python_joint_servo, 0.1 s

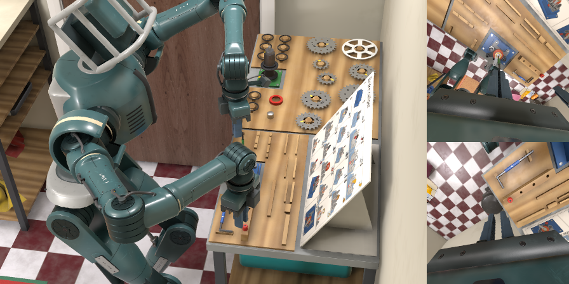R joints 109 57 -105 109 -80 87 72, 432 -257 111, 0 0 -100, 35 94 0, 13. L joints 118 14 -101 99 -63 82 104, 388 -12 183, 0 -2 -100, 39 -92 2, 3. Torso joints 362. Base. Camera 630 -1411 1428, -16 73 -67, 98 17 -5
right.servo_j([1.894, 0.986, -1.839, 1.905, -1.400, 1.521, 1.251])
right.gripper.move(0.013)
left.servo_j([2.066, 0.238, -1.759, 1.720, -1.100, 1.431, 1.809])
left.gripper.move(0.003)
torso.move(0.362)
base.move(0.000, 0.000, 0.000)

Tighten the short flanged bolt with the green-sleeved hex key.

left.servo_j([2.052, 0.248, -1.746, 1.728, -1.113, 1.442, 1.703])
left.gripper.move(0.004)
